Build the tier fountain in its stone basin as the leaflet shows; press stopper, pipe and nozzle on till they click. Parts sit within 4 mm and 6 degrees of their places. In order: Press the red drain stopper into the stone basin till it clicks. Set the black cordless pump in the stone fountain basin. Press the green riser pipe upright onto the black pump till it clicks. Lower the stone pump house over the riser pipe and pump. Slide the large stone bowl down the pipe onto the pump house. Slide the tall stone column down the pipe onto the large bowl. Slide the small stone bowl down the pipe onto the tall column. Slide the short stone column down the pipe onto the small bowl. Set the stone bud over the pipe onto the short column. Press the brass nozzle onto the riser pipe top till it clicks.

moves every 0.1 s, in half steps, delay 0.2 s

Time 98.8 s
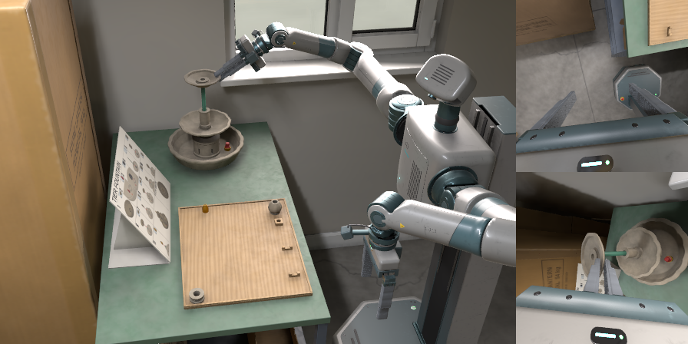C535 R464740747418555482554584512010e597733777 L577769508500600500486500599128e646686459

hold
hold
R502506500501502504500
R502516500
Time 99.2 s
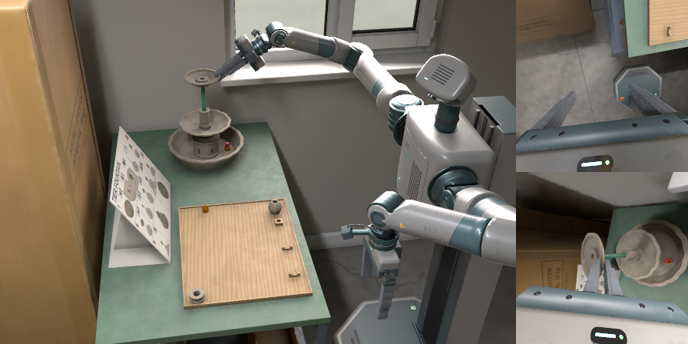C535 R463740748418555482554584512010e596733777 L577769508500600500486500599128e646686459

R502528500
R502534500
R504544499
R504552499
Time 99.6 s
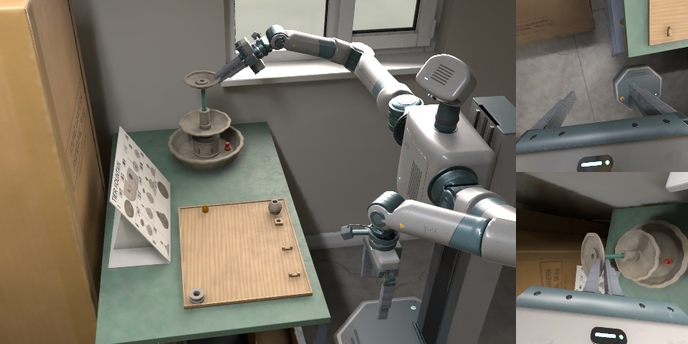C535 R463744748418554483553584512010e598733778 L577769508500600500486500599128e646686459

R504570499
R504584499
R504588499
R504580499
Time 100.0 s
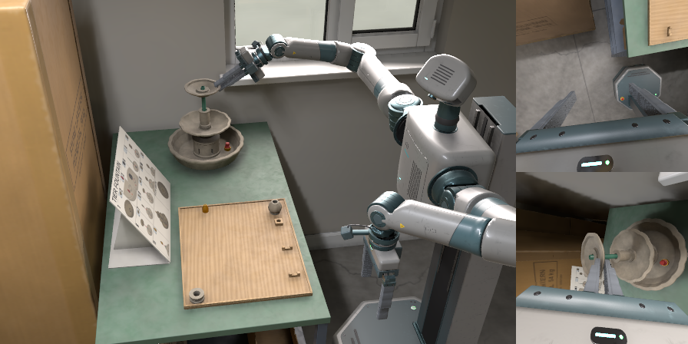C535 R463755748418554483553584512010e601734778 L577769508500600500486500599128e646686459

R504562499
R504546499500500500520
R502526498
hold
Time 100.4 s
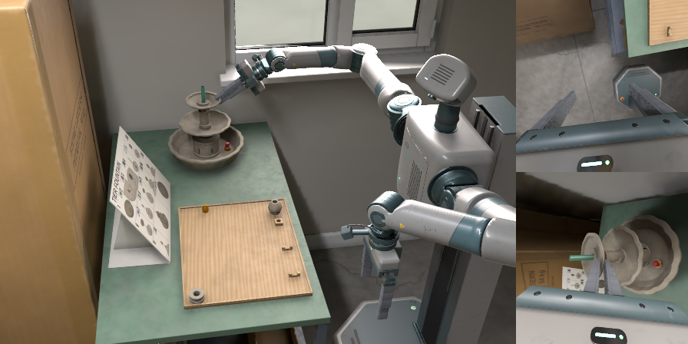C535 R463766749418554483553584512019e602734778 L577769508500600500486500599128e646686459

hold
R502500500
hold
hold
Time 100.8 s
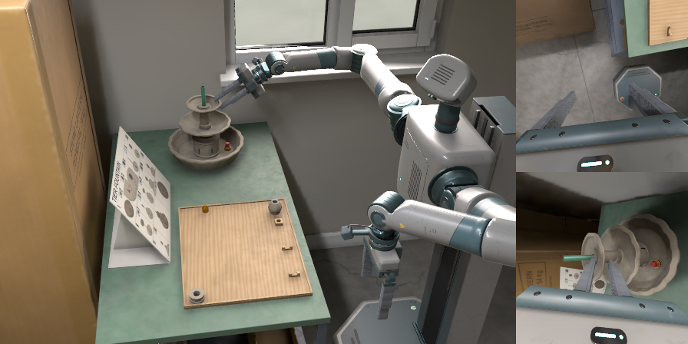C535 R463768748418554483553584512030e602735778 L577769508500600500486500599128e645686459

R512492502
R521486503
R536476506
R545468505
R550466496
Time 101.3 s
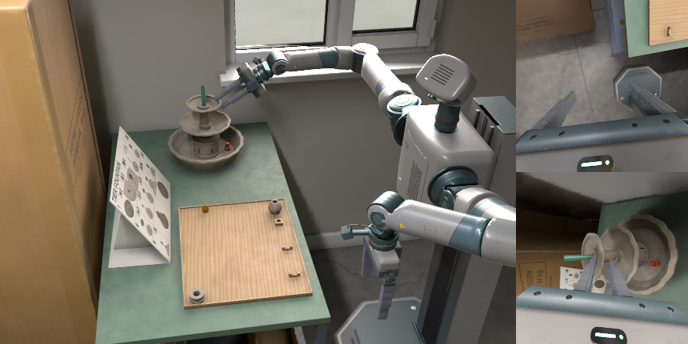C535 R465767749418554483553584511030e604734779 L577769508500600500486500599128e645686459

R549470478
R537484443500498500500
R525496409502496500500
R514510374506490497500
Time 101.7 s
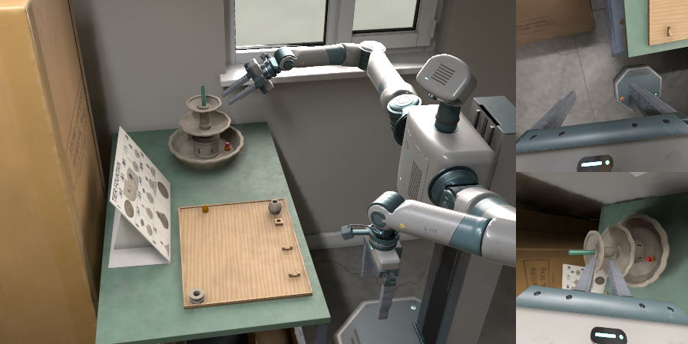C535 R473763747417554483553584512030e610732780 L577769508500600500486500599128e645686459

R506518353512486496534
R500524344517480495500
R498526340523474494500
R496528341525470494500
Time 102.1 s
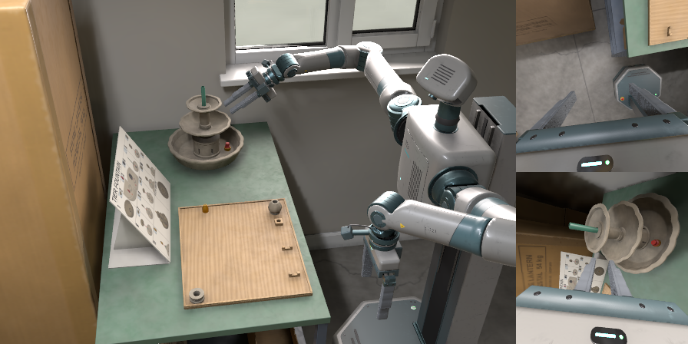C535 R474764729419556481553583517045e606733779 L577769508500600500486500599128e645686460

R496530341527468493500e383526465
R494532341527468493500e375522454
R494532341529468493500
R492532341529468493500
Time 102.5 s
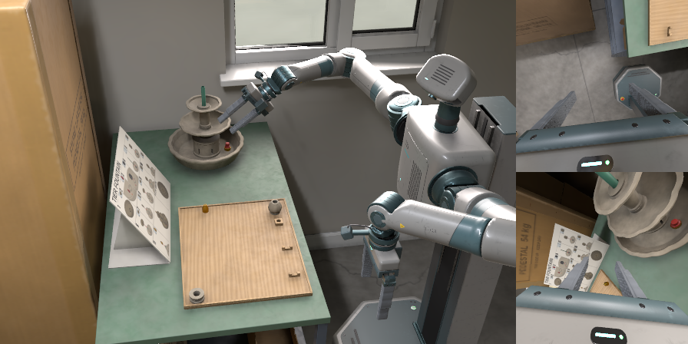C535 R473770701425562476551577539064e586738774 L577769508500600500486500599128e645686459

R492532341527468493500
R492534341527468493500e367520417
R492534343527468493500e369510408
R492534343527468493500
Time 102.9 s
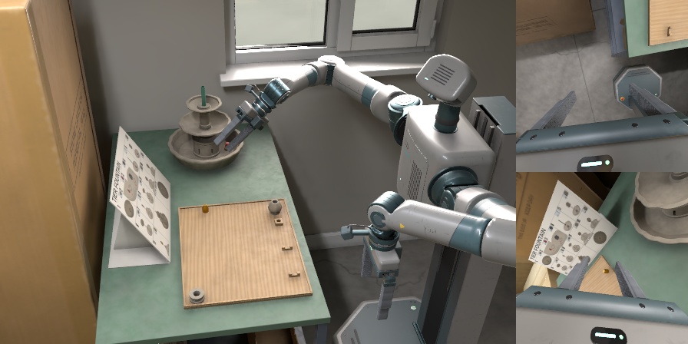C535 R471776677432569474545567559064e565742763 L577769508500600500486500599128e645686459

R490534343530468495500
R490534343530468495500
R491536345529468493500e387500371
R491536345527468493500e396498363
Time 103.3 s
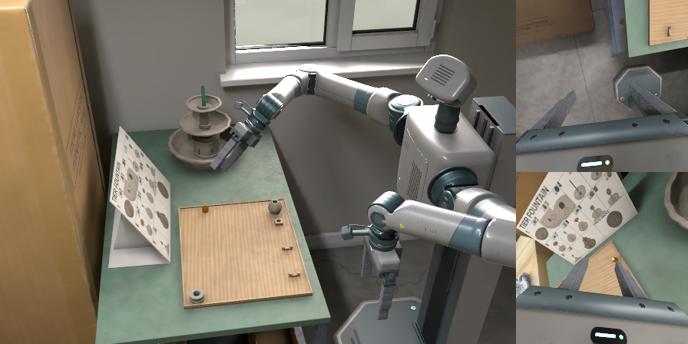C535 R469781652439575474536555575064e545743746 L577769508500600500486500599128e646686460

R489536348527468493500e406492360
R491536347527468493500
R489536348527468493500
R489536348527468493500
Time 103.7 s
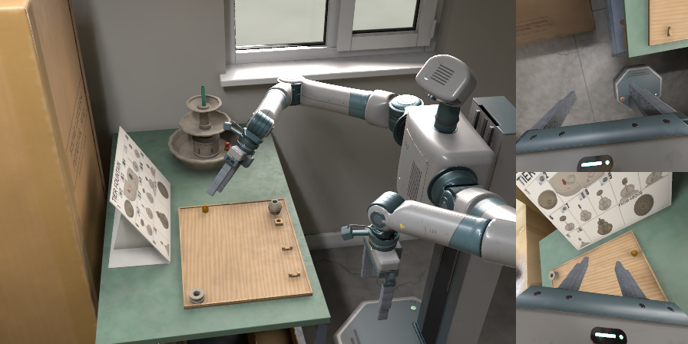C535 R467788628446581476523541588064e530742724 L577769508500600500486500599128e646686459

R489538350527468493500
R489538350528468495500e454492333
R487538350528468495500e463486324
R487538350528468495500 Le496500501
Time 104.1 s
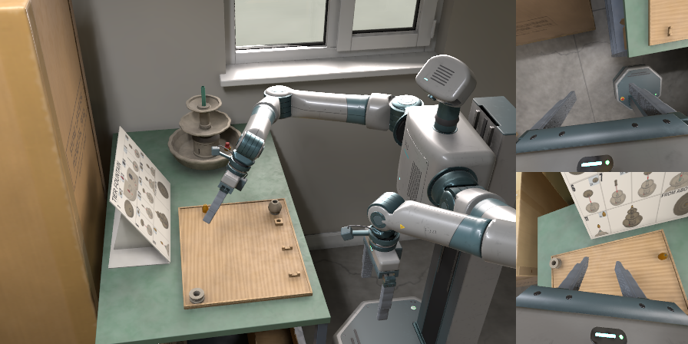C535 R465794604454586481509526596064e520742699 L577769507500600500486500599128e646686459

R488538352528468495500
R486536354526468496500
R487538358524470496500
R487538370520476497500
